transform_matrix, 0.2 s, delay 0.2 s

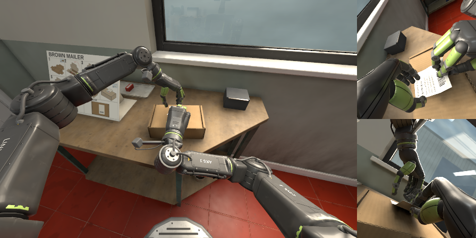R 501 10 109, 81 -8 -58, 56 -18 81, 0, tips 15 39 124, 21 49 125, 5 52 124, -12 53 121, -28 49 109. L 567 27 112, -5 -1 -100, -19 98 0, 38, tips 15 -20 125, 21 -73 125, 4 -73 125, -13 -74 122, -27 -76 109. Base. Head 0 44. Camera 105 0 459, 72 0 -69, 0 -100 0
right matrix: 0.167 0.558 0.813 0.501 0.981 -0.180 -0.078 0.010 0.102 0.810 -0.577 0.109; gripper: 0.000; thumb: 0.015 0.039 0.124; index: 0.021 0.049 0.125; middle: 0.005 0.052 0.124; ring: -0.012 0.053 0.121; little: -0.028 0.049 0.109
left matrix: -0.982 -0.186 -0.046 0.567 -0.186 0.983 -0.005 0.027 0.046 0.003 -0.999 0.112; gripper: 0.038; thumb: 0.015 -0.020 0.125; index: 0.021 -0.073 0.125; middle: 0.004 -0.073 0.125; ring: -0.013 -0.074 0.122; little: -0.027 -0.076 0.109
base: 0.000 0.000 0.000
head: 0.000 0.760

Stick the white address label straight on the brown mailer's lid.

right matrix: 0.167 0.558 0.813 0.498 0.981 -0.180 -0.078 0.010 0.102 0.810 -0.577 0.098; thumb: 0.017 0.048 0.121; index: 0.021 0.048 0.124; middle: 0.005 0.049 0.122
left matrix: -0.982 -0.186 -0.044 0.564 -0.186 0.983 -0.008 0.009 0.044 0.001 -0.999 0.089; index: 0.021 -0.074 0.125
